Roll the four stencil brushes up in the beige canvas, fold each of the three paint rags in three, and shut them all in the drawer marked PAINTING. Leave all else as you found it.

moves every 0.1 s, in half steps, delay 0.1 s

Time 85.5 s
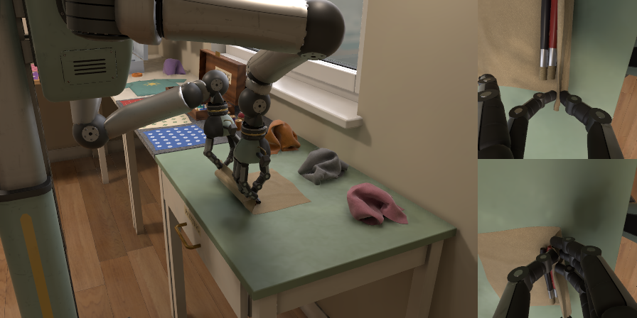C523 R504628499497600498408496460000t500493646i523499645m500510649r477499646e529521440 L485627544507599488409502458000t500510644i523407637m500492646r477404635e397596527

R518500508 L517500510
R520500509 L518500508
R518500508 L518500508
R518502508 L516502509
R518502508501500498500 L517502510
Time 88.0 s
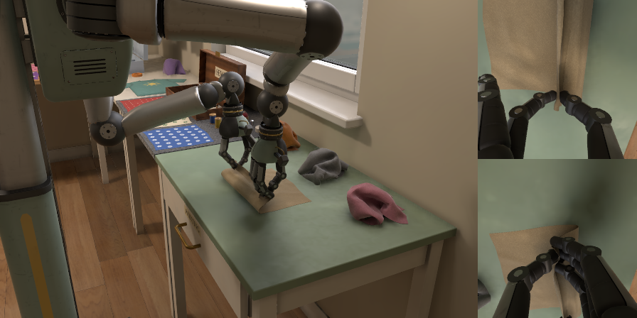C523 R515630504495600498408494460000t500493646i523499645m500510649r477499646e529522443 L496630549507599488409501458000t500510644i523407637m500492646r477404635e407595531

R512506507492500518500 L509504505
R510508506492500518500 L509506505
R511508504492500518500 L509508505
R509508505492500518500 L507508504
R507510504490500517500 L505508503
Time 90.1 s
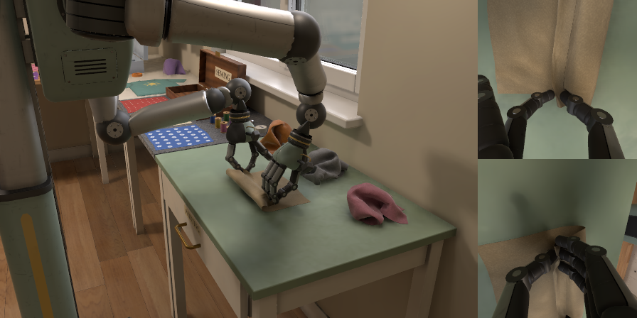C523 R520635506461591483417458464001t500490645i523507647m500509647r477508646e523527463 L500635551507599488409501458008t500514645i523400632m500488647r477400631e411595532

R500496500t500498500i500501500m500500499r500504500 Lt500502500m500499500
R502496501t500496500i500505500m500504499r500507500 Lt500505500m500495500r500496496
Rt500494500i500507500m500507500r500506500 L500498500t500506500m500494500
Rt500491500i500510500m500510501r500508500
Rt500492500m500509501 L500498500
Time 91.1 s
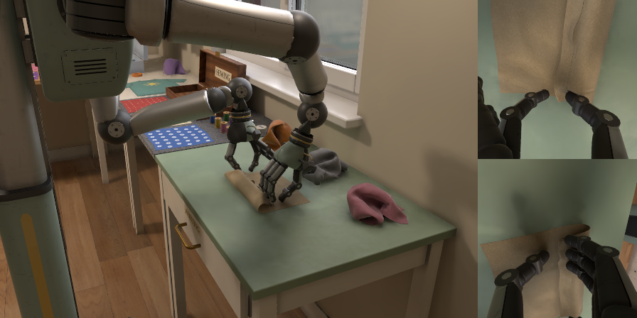C523 R521635507461591483417458464024t500478645i523519647m500520646r477520646e523527463 L501634551507599488409501458024t500521645i523398629m500480647r477400631e412595532

R498498499 L498498499
R500490500500500496500 L498492499501500498500
R502480501502500492500 L497484501502500497500
R503468499507500488500 L498474503503498495500
R505460498507500483500 L497468505504498493500
R500458496508500482500 L490466510504500493500
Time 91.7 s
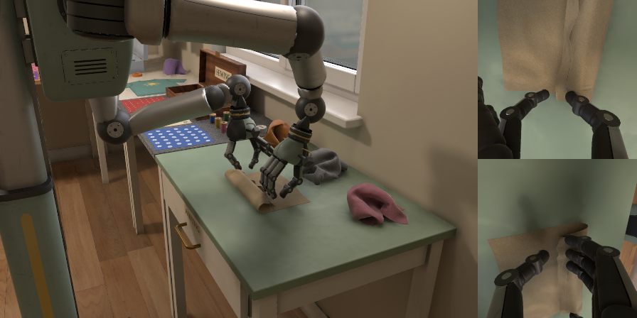C523 R522632507467593485415463463024t500478645i523520647m500520646r477520646e525524459 L501631552510599489409504458024t500521645i523398629m500480647r477400631e411595533

R492464491508500482500 L480470519503500490500t500501500m500499500
R481472480509500480500 L466478536504498489500
R472478473510500478500 L454486550505498487500
R464482466511500476500 L442490557506498485500t500502500m500498500
R461486464510500478500 L441490559508498486500t500501500m500499500
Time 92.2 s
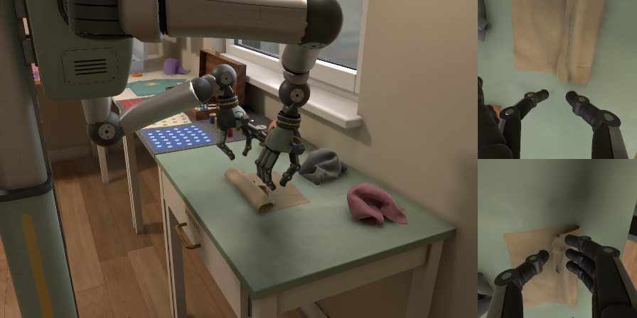C523 R520623503485599493410483461024t500478645i523520647m500520646r477520646e529517444 L495625560519598493411515457025t500522645i523398629m500479647r477400631e403596531

R467488470508500482500 L450492552507498488500t500502500m500498500e461498484
R475492479505500487500 L464494539505498491500e471498495
R488496489504500493500 L480498523503498495500e484500500
R495498497 Le494502503
R498498499
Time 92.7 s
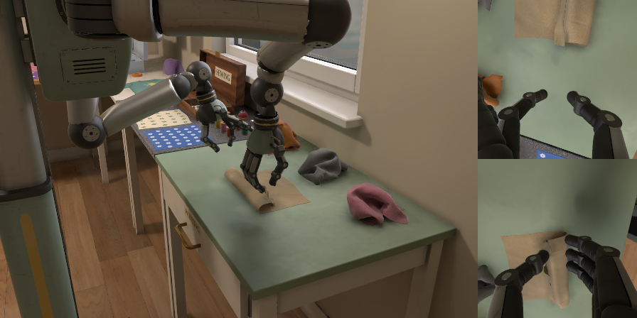C523 R513621497500600500408500460024t500478645i523520647m500520646r477520646e530516434 L484623572529596498414526456029t500524645i523398629m500477647r477400631e394595525

L498498499
Li500500501r500497497
Lt500492501i500504504m500502502r500506505
Lt500475502i500536523m500500506r500531519
Lt500455496i500567528m500505508r500559525
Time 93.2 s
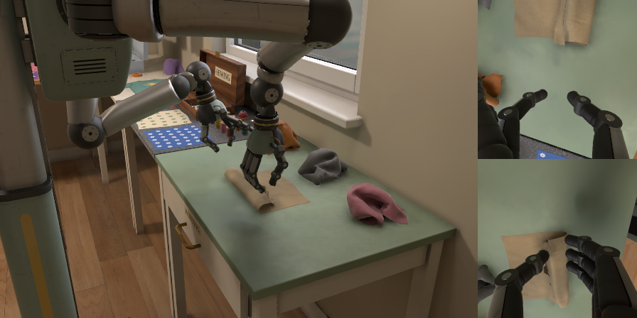C523 R513621497500600500408500460024t500478645i523520647m500520646r477520646e530516434 L484623572529596498414526456029t500523645i523398629m500477647r477401632e394595526

Lt500446486i500578522m500515505r500581518
Lt500456484i500565508m500512503r500560508
Lt500472486i500539500r500534500
Lm500513499r500512498
Lt500485489i500508499m500513500
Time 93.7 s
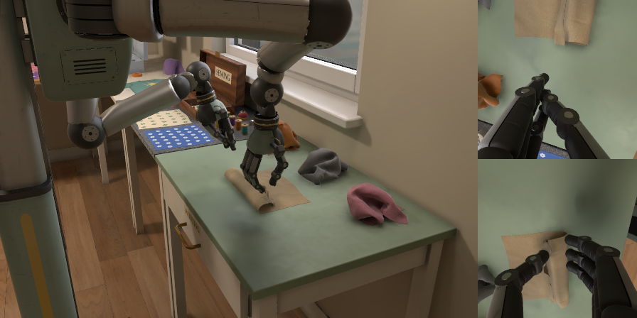C523 R513621497500600500408500460024t500478645i523520647m500520646r477520646e530516434 L484623572529596498414526456000t500481644i523482657m500470657r477486657e394595526

Li500504499
Lt500487490m500514499r500500499e497502517
L500498500t500487489m500513500r500499500e490504534
Lt500486488m500511500r500499500e488506541
Lt500486487m500512500r500499500e490504542
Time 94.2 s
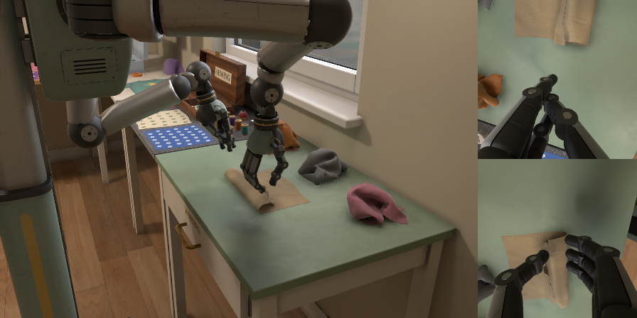C523 R513621497500600500408500460024t500478645i523520647m500520646r477520646e530515434 L484623572529596498414526456000t500480643i523491655m500468658r477497654e393596529

Lt500487488m500512500e491504543
Lt500482483m500510500r500494502e494502543
Lt500484485m500509500e497502546
Lt500486486e500500548
L498498499t500485486m500509500e501498542
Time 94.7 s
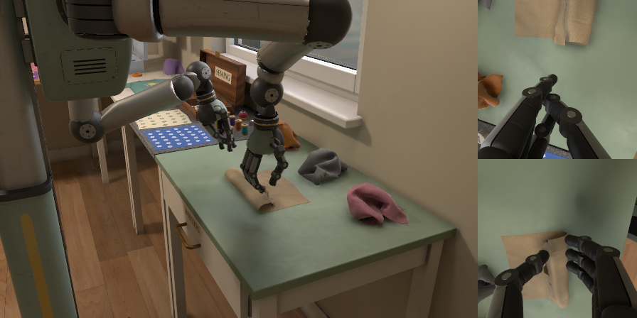C523 R513621497500600500408500460024t500478645i523520647m500520646r477520646e530516434 L484623572529596499414526456000t500479641i523491655m500466658r477498654e390597541

R501498494 L498496495499492497500t500488488r500500499e500498521
R504500489 L500496491497484494500t500486487r500500499
R505498482 L502492485495476488500m500508500
R507498479 L502490480494470487500t500487488r500491502
R508498477 L502490480494466485500
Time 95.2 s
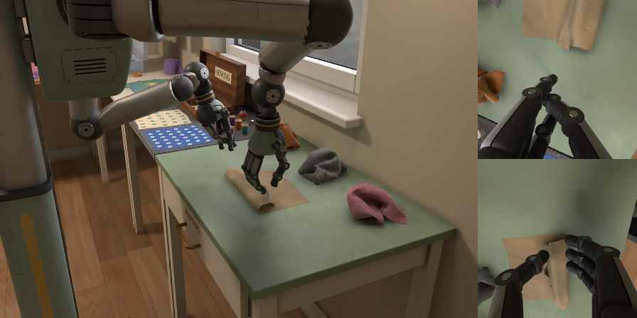C523 R514621495500600500408500460024t500478645i523520647m500520646r477520646e530515431 L484622570534594500420529447000t500480640i523491655m500466658r477501653e388596544

R508500477 L504490481494466485500t500487488m500507500
R508500477 L504490481493466484500t500488489
R508500477 L504490481493466484500m500507499
R508498477e499490481 L504490481494466485500m500506499
R508498477 L504490481495466485500t500488490m500507499
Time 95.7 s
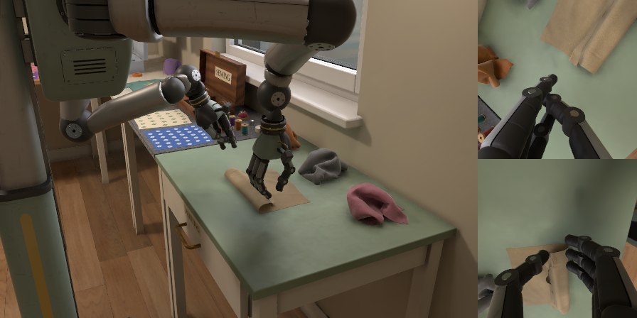C523 R516621489500600501408500460024t500478645i523520647m500520646r477520646e529515425 L486620565545589507446534423000t500480640i523491655m500466658r477496655e383596539

R508498477 L504490481493466484500m500508498
R508498477 L504490481492466486500m500508498e503496552
R508498477 L505490480494466487500t500488490m500506498e522498575
R509500480 L506492481495466485500m500509498e537498553
R509500480 L505494480493468484500m500511499e527508465
